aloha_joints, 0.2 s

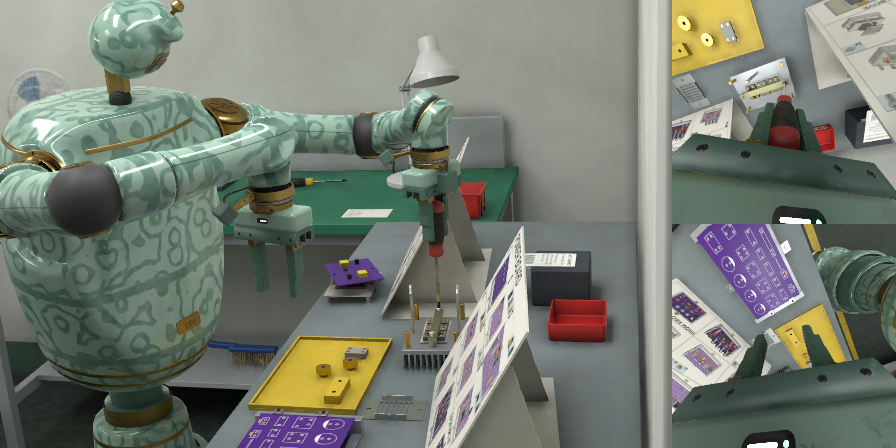R joints 108 28 -92 110 -115 110 -43, 417 -84 245, -1 0 -100, -100 1 1, 50. L joints 73 58 -55 106 133 -136 -96, 464 325 208, 1 0 -100, 18 98 0, 29. Torso joints 334. Base. Camera 1280 -1211 754, -53 80 -29, 84 53 -8
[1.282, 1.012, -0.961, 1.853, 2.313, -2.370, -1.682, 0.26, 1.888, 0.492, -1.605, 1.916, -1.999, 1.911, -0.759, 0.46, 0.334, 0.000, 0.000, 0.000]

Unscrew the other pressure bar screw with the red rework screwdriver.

[1.354, 1.034, -1.067, 1.852, 2.281, -2.281, -1.254, 0.18, 1.889, 0.491, -1.605, 1.913, -1.999, 1.912, -0.762, 0.46, 0.334, 0.000, 0.000, 0.000]
